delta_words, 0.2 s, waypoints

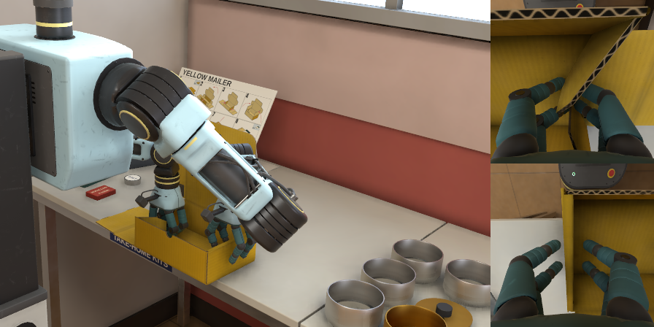R 4 688 1294, 0 100 0, -75 0 66, 30, tips 19 -24 131, 19 23 131, -19 23 131, -19 -23 131. L -154 727 1433, 1 100 -1, -73 1 68, 0, tips 19 -2 127, 19 -17 127, -19 -6 126, -19 9 127. Base. Camera 1520, 2 35 94, 100 -6 0

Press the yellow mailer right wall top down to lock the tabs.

R right 14 up 46 near 11 tipaway 0 open 1t500501500i500500500m500501500r500499500 L left 2 down 10 near 2 tipaway 0t502488493i500514497m500513493r500488494 B500500500
